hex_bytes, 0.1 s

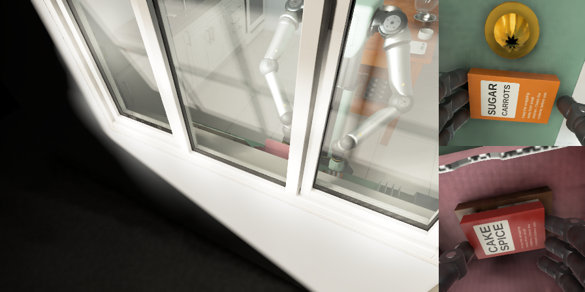R 232 1314 1060, -9 97 -21, 80 -6 -60, 70, tips 0 -47 145, 23 39 147, 0 41 147, -23 33 146. L 500 1344 975, 9 99 -5, 52 0 86, 88, tips 0 55 145, 23 -50 146, 0 -51 147, -23 -52 147. Base. Camera 1365, -8 72 69, 99 11 0

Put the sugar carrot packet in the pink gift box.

80080380C8008008008F38008008008008008008008008008008008008008008008008008006068007EA80180081280080082C8008007EC7FF800800800
